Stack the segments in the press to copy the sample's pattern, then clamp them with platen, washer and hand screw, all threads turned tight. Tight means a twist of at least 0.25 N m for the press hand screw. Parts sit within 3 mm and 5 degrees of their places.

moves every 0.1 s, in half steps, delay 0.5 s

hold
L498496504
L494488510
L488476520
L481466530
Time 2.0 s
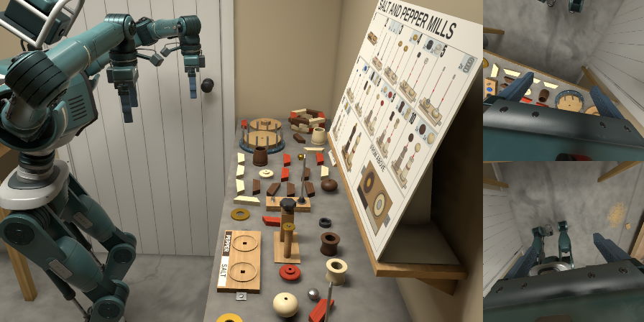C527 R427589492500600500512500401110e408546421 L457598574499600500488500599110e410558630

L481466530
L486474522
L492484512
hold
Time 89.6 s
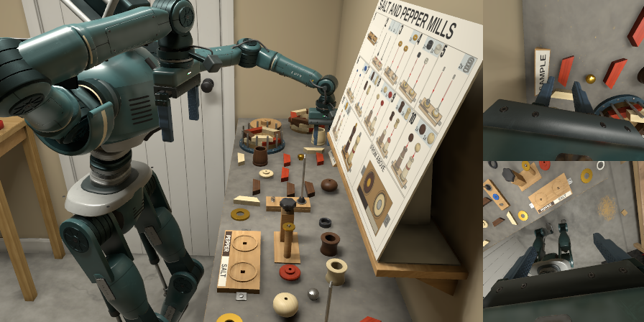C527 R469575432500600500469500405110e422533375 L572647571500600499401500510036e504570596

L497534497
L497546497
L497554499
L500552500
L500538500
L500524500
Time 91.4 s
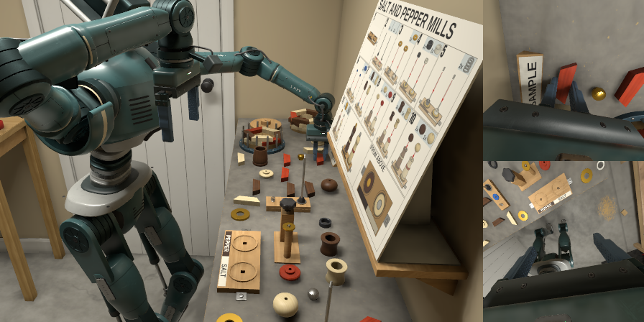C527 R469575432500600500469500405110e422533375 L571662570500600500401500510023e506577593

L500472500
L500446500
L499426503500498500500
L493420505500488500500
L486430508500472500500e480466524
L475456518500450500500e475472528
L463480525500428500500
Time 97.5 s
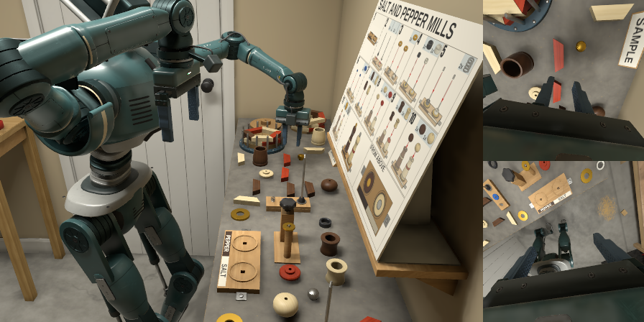C527 R469575432500600500469500405110e422533375 L544641552500600500597500475036e497566603

L514524452499490498500
L506524480497496499500
L503516497
hold
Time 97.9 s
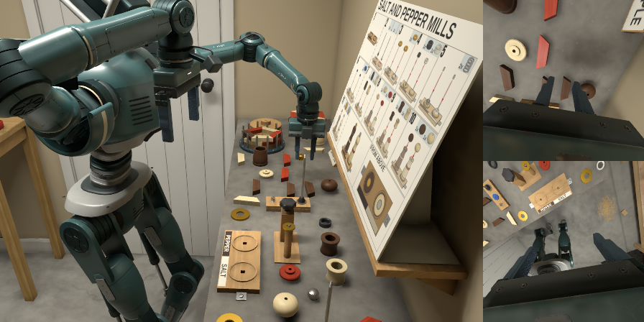C527 R469575432500600500469500405110e422533376 L551641529500600500600500491036e509564587

L500500500
hold
hold
hold
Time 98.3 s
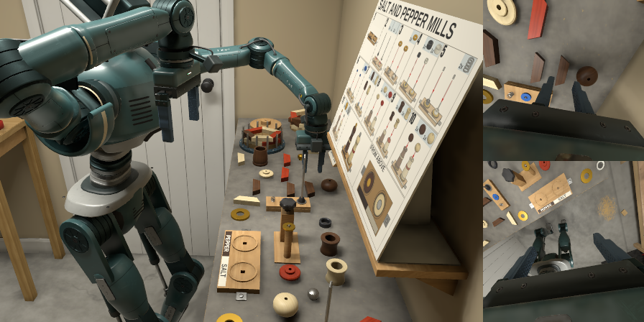C527 R469575432500600500469500405110e422533376 L554646516500600500600500499036e514567576

L500508500
L498518501
L496534502
L496546502502500499500
L496554500
L497552499
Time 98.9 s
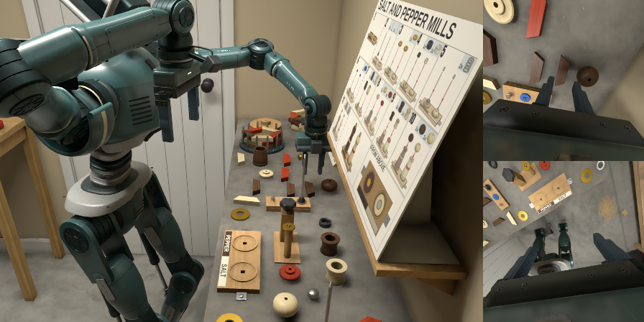C527 R469575432500600500469500405110e422533375 L554646516500600499600500499036e514567576

L498540501
L501524502
L500512500
hold
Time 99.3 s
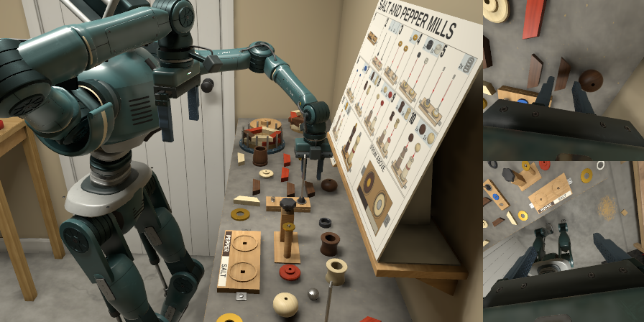C527 R469575432500600500469500405110e422533375 L553654517500600500600500499036e515571574

hold
hold
L500498500500500500464
hold
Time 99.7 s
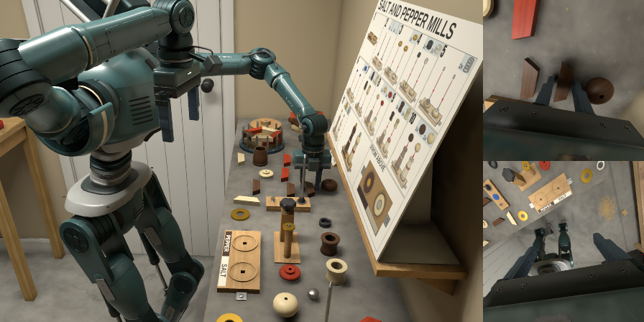C527 R469575432500600500469500405110e422533375 L553661517500600500600500499036e515574573

hold
hold
hold
hold
hold
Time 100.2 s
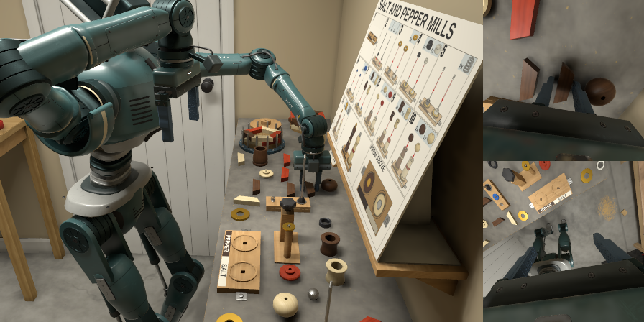C527 R469575432500600500469500405110e422533375 L553662517500600500600500499031e515575573

hold
L500490500
L500474500
Re500498500 L500446500e498468510
L499426503e493458518
L499422512500508500500e491462524
L495432524501520502500e486470532
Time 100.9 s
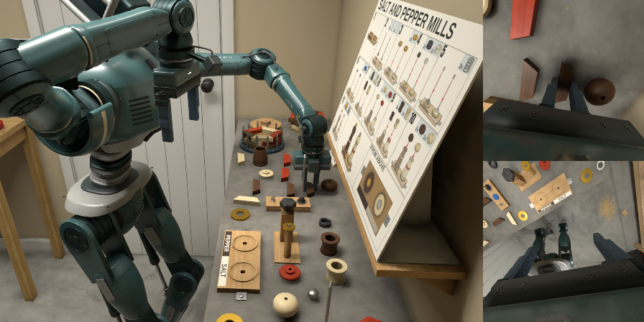C527 R469575432500600500469500405110e422533375 L553661517500600500600500499023e515574573

L490454546501536502500e479478546
L486476567500552500500e470486561
L481492590500570500500
L477498606501584502500
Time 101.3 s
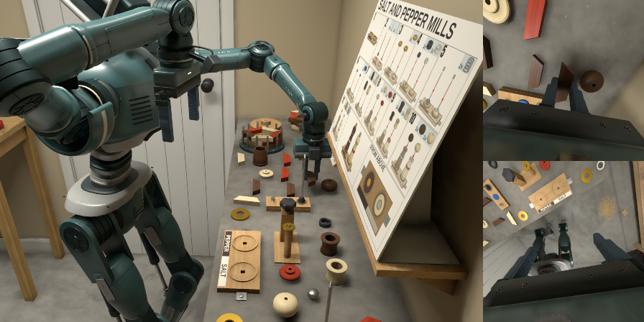C527 R469575432500600500469500405110e422533375 L553649517501600500600499498023e514569575

L475500621501596502500
L473500626503600501500
L473500626502602499500
L473500628502602499500
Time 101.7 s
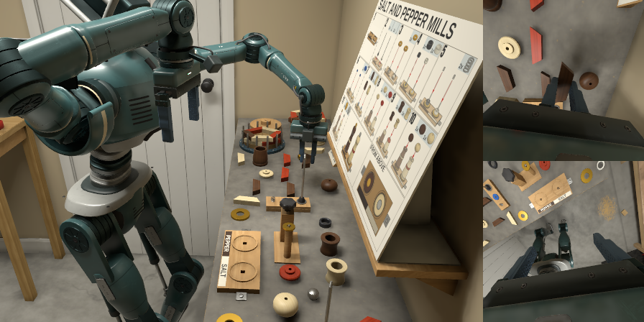C527 R469576432500600500469500405110e422533375 L551641528501600500595499468023e510564585

L473500628501602502500
L473500628503602501500
L474500625503602501500
L475500621503598501500
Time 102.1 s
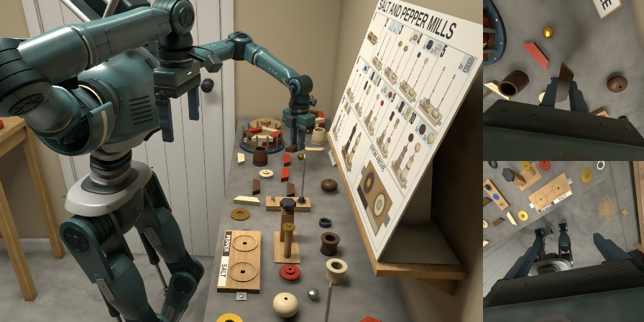C527 R469575432500600500469500405110e422533375 L545641557500600500543500410023e492567608

L476500613501592502500
L478500604500584500500
L481502585502570499500
L485504566503554501500e470512507
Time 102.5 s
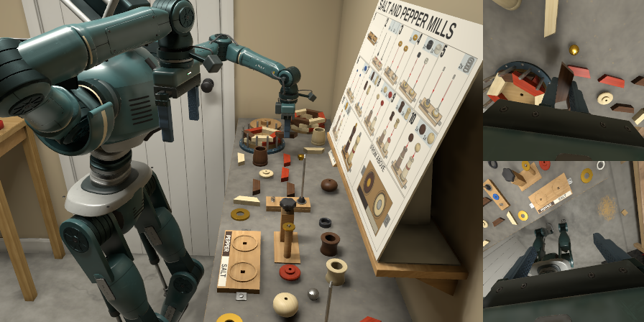C527 R469575432500600500469500405110e422533375 L540641581500600500480500402023e478570618

L492504545503538501500e484510503
L497504528500522500500e492506501
L499504512500510500500e494502501
hold
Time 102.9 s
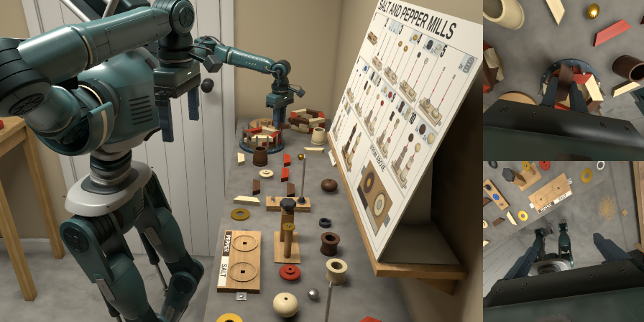C527 R469575432500600500469500405110e422533375 L534641606501600500422500438023e462574625

hold
hold
hold
hold
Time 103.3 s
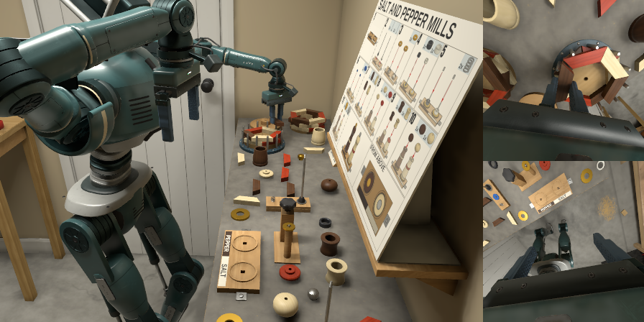C527 R469575432500600500469500405110e422533375 L533642613500600500411500454023e459575625

hold
L496506502498502501500
L495514504
L495526504
L498532501
L501528497
L503518497
